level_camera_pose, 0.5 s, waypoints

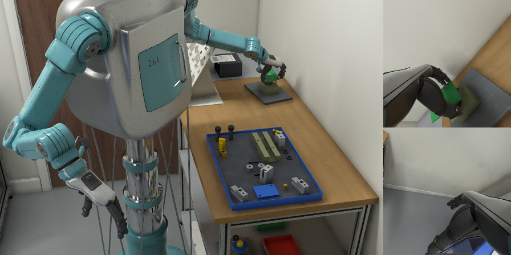R -213 795 884, 0 100 0, 84 0 -55, 96, tips 15 -12 123, 21 106 124, 4 106 125. L 344 947 1975, 1 94 33, -94 13 -32, 69, tips 15 -5 125, 24 -88 125, 7 -89 125. Base. Camera 1888, 0 52 85, 100 1 0
R447699471500600500584500445096t500500500i500500500m500500500 L586737744501594533406513468069t500500500i500500500m500500500 B500500500

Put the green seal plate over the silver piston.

L586737744502594534406513468058t500496500i500507500m500507500
